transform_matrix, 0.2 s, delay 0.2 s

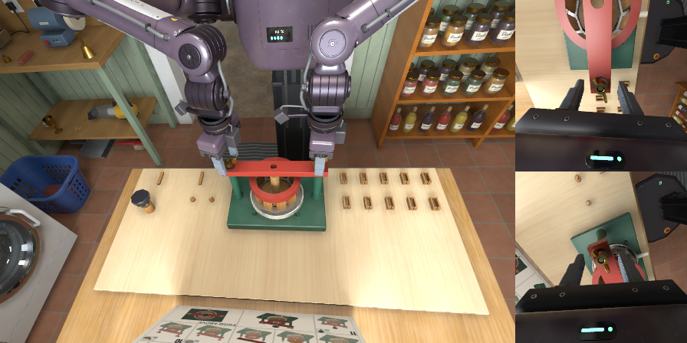R 402 -164 203, 0 0 -100, -95 33 0, 54. L 403 60 202, 0 0 -100, -99 13 0, 54. Base. Camera 832 -1 728, -60 -13 -79, -7 99 -11
right matrix: -0.326 -0.945 -0.001 0.402 -0.945 0.326 -0.003 -0.164 0.003 0.000 -1.000 0.203; gripper: 0.054
left matrix: -0.126 -0.992 -0.003 0.403 -0.992 0.126 0.002 0.060 -0.002 0.004 -1.000 0.202; gripper: 0.054
base: 0.000 0.000 0.000

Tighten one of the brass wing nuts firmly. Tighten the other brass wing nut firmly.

right matrix: 0.563 -0.827 -0.002 0.402 -0.827 -0.563 -0.002 -0.164 0.000 0.003 -1.000 0.202
left matrix: 0.714 -0.700 0.000 0.403 -0.700 -0.714 0.002 0.059 -0.001 -0.002 -1.000 0.202
